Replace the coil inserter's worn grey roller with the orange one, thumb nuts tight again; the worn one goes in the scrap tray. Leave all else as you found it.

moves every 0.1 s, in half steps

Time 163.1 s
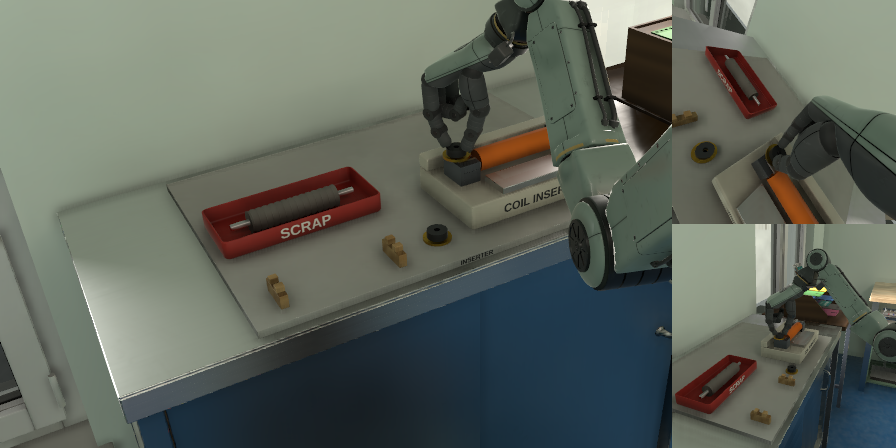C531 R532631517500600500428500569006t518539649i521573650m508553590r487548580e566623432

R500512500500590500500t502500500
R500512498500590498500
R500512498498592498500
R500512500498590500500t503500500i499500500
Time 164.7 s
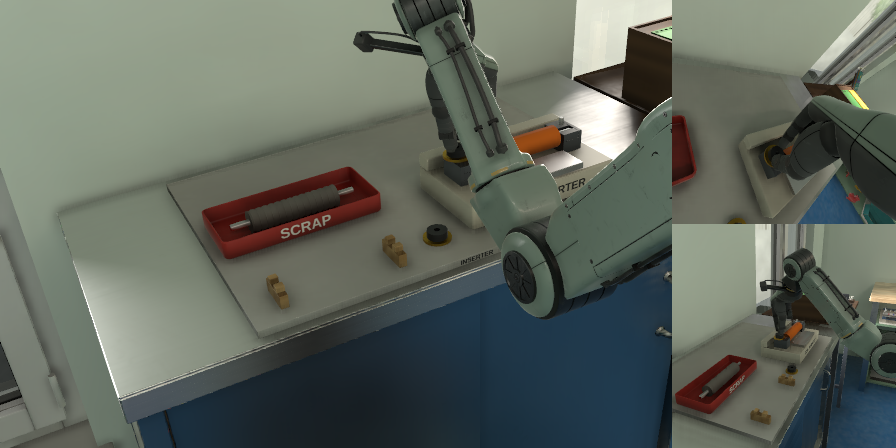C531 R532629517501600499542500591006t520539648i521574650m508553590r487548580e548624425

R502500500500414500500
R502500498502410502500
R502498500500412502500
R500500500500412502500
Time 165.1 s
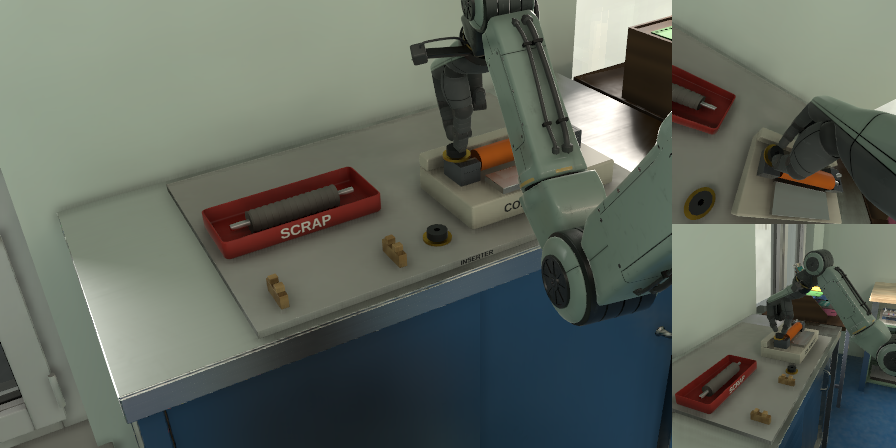C531 R532629517501600500475501597006t520539649i521574650m508553590r487548580e558627425

R500500500500410502500
R502500500500410502500
R502498500500408502500
R500500500500408502500
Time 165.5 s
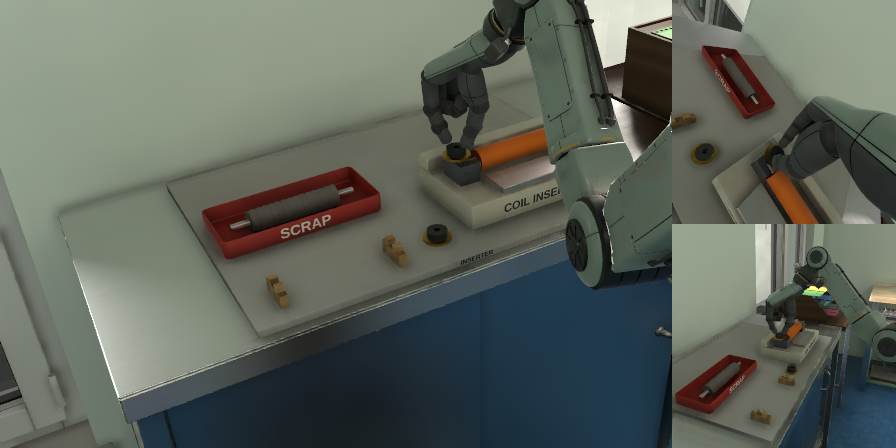C531 R532629517501600500418501558006t520539649i521574650m508553590r487548580e566623432

R500502502500414502500
R500510502498446502500
R500520500498488502500
R500516498500536500500
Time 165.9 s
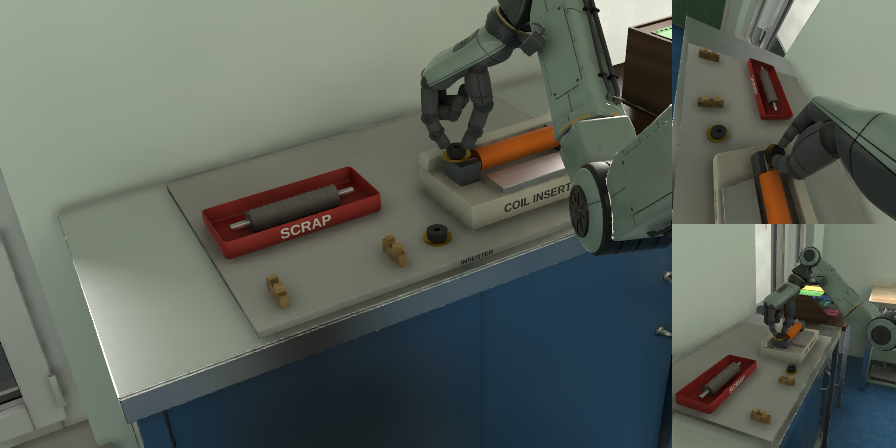C531 R532630517500600500406500533005t519539648i521574650m508553590r487548580e568617439

R502514498500572500500
R500514498500586500500
R500514500498590500500i500499500
R500512500498590500500t502499501
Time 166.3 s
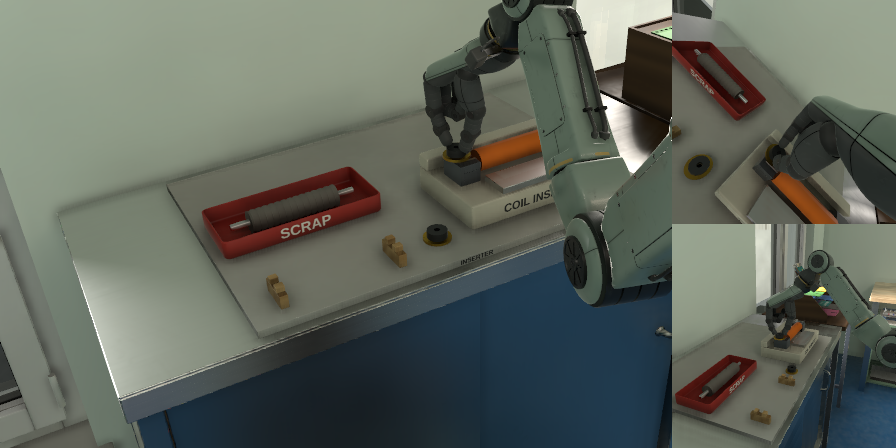C531 R532631517500600500445500583005t518539648i521574650m508553590r487548580e564625429

R500512498500590500500
R500514498500590498500t503499501
R500514498500590498500
R500514500500590498500
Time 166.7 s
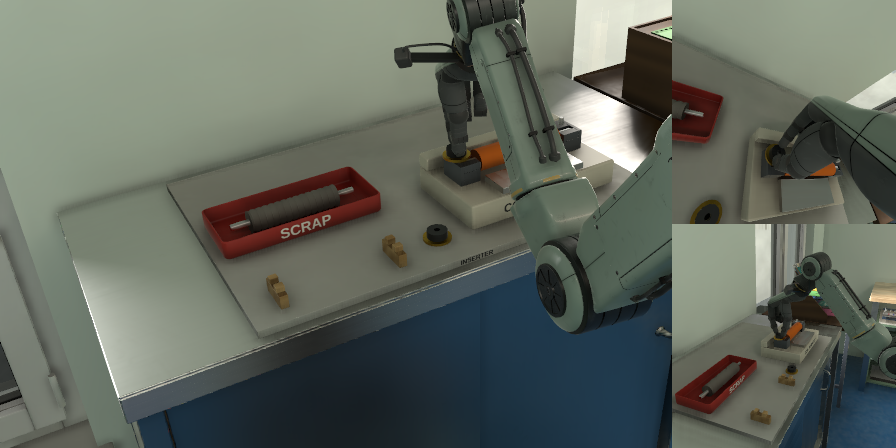C531 R532631517500600501509499600005t519539649i521574650m508553590r487548580e556628423

R500514500498588500500
R500512500498584500500
R500500500498552498500t503498500
R498490500501512496500i500499500
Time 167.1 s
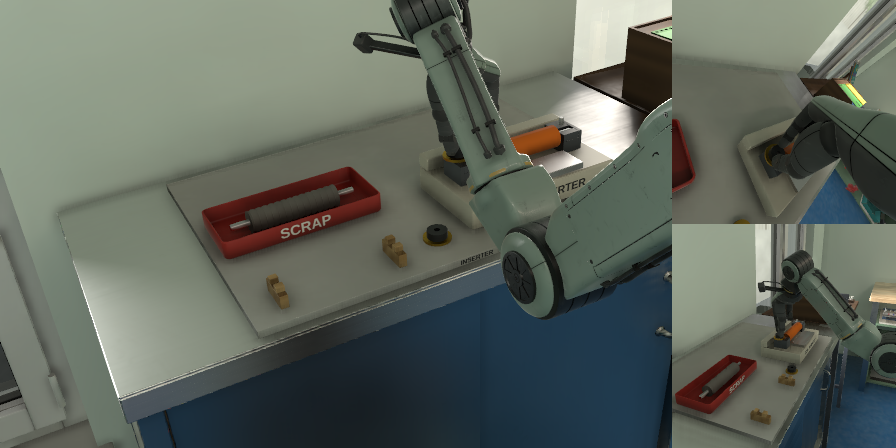C531 R533630517499600500553501585006t519539649i521574650m508553590r487548580e548624425

R498490500500464498500
R502494498500428500500t499500500
R504496499500414500500t498501500
R502498500500412500500
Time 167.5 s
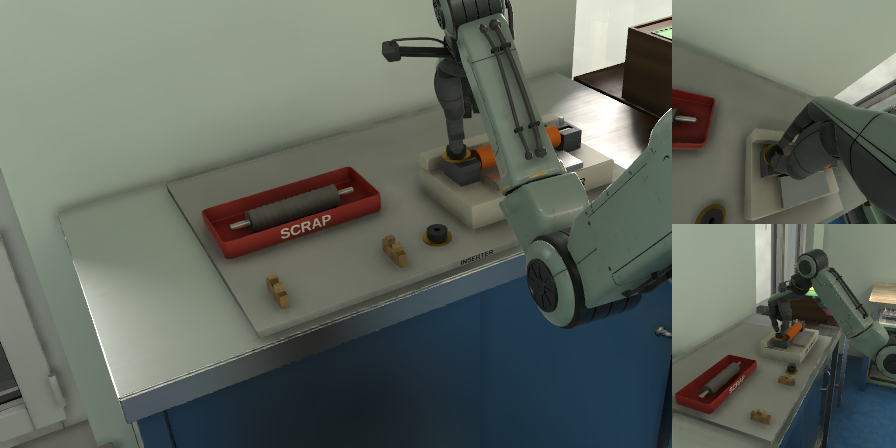C531 R533629516501600499512500599006t521538649i521573650m508553590r487548580e554627424

R500500502500412502500i500501500
R500500500500412502500
R500498500500410502500
R502498500500410502500
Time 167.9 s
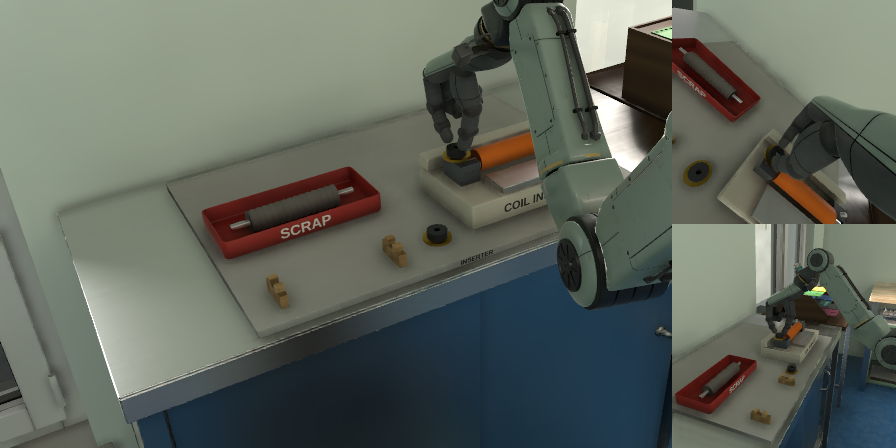C531 R532629517502600500439501579006t520538649i521574650m508553590r487548580e563626428

R502498500499408504500
R500500500498408502500
R500504502500424502500
R500514500500458502500
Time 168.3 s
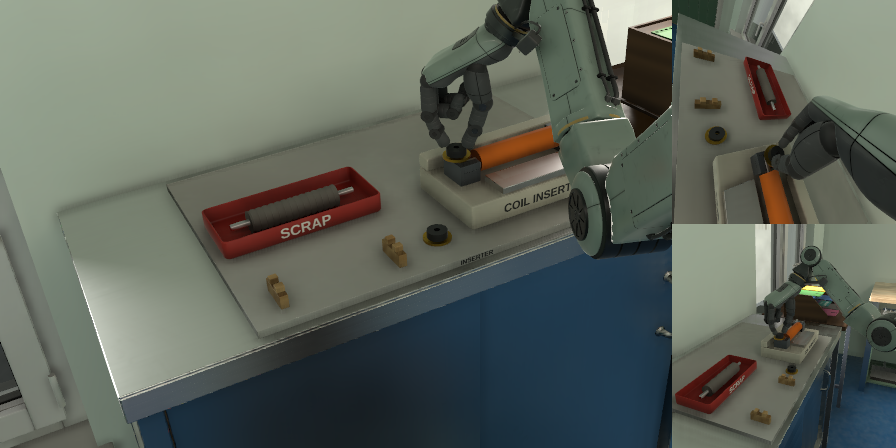C531 R532630517501600501405501530006t520538649i521574650m508553590r487548580e567617438

R502518498500502502500
R502514498500548500500
R500514500498578500500
R500514500498588500500i500499500
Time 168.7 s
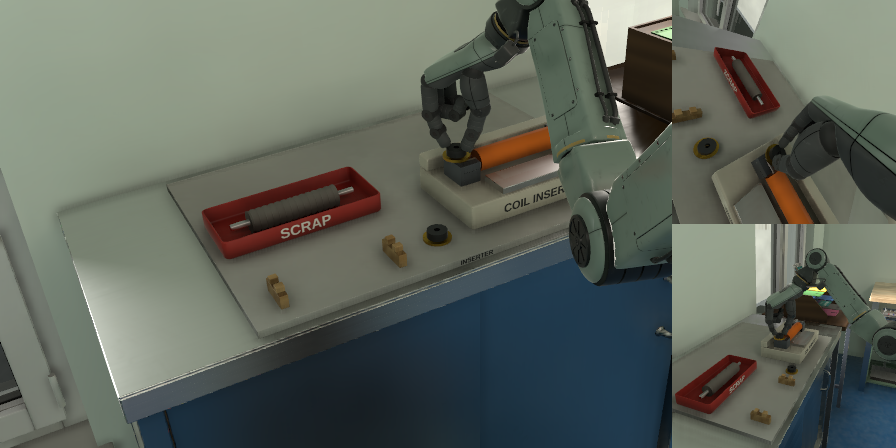C531 R532631517500600500423500564006t518539649i521574650m508553590r487548580e566622433

R500514500498590500500
R502514500500590500500
R502514498500590500500
R500514498500590500500
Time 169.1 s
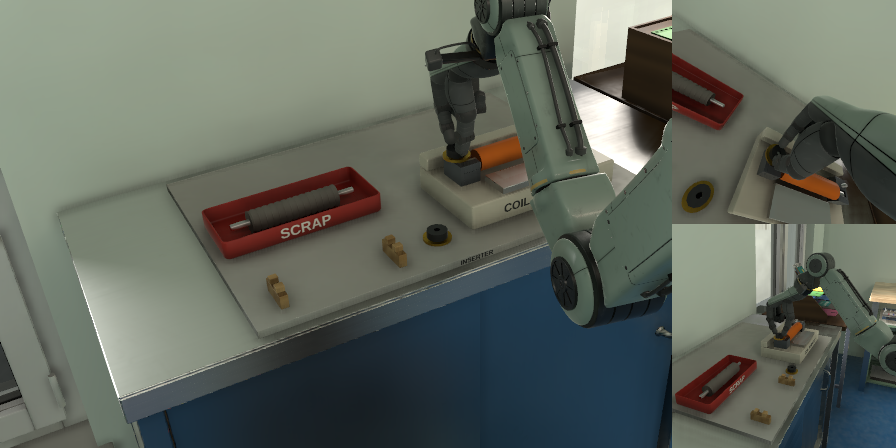C531 R532631517499600500480500598006t519539648i521574650m508553590r487548580e560628424

R500514500498590498500t502500500
R500514500498590498500
R500514500498590498500
R500508498500576498500i499499500
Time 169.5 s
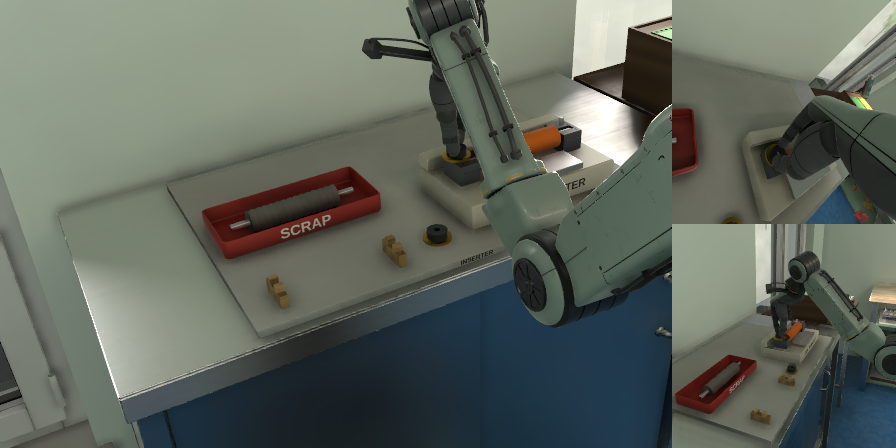C531 R532631517499600500545500589006t519539648i521574650m508553590r487548580e550626424

R500496498500542498500
R500490500
R502490500i500498500
Rt499500500i500499500
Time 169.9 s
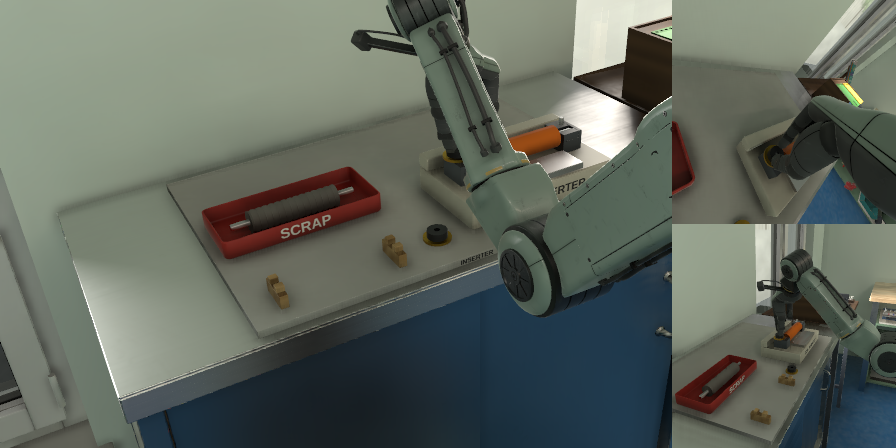C531 R533629517500600500555500584005t520539648i521573650m508553590r487548580e547624426

Ri500501500
Ri500501500
R500500500500486500500
R500500500500448500500
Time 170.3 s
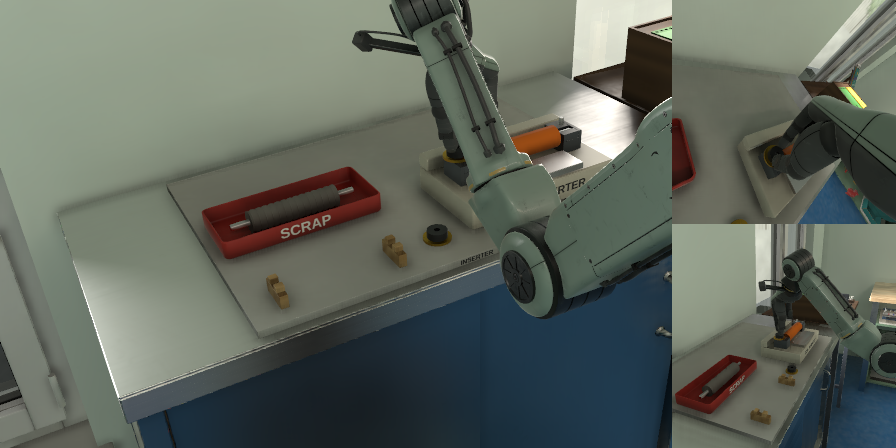C531 R532629517500600500546500589005t519539648i521573650m508553590r487548580e547624425

R500500500500420500500
R502500498500412500500
R502500500500410500500
R500500500500410502500
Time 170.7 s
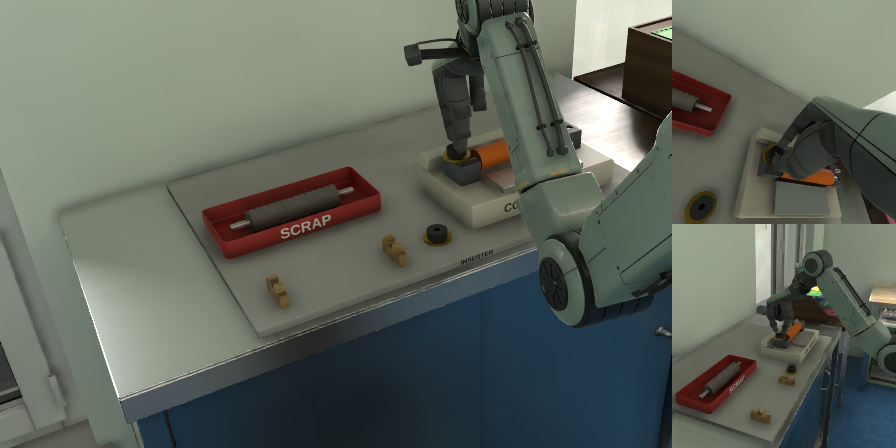C531 R532629517501600500480500598005t519539648i521574650m508553590r487548580e557627424

R500500500500412502500
R500500500500412502500
R502500500498408502500
R502498500498408502500
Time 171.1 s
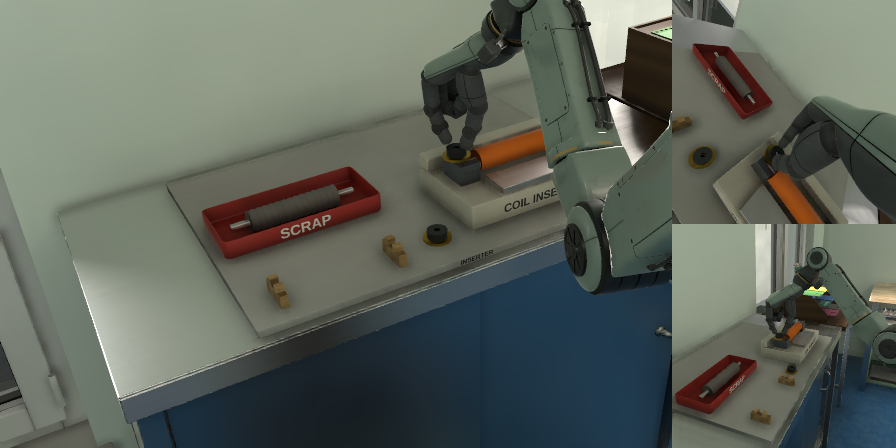C531 R533629517502600500422501563005t519539648i521574650m508553590r487548580e565623431

R500498500500410502500
R500506500500432502500
R500518500498468502500
R500520500498514502500
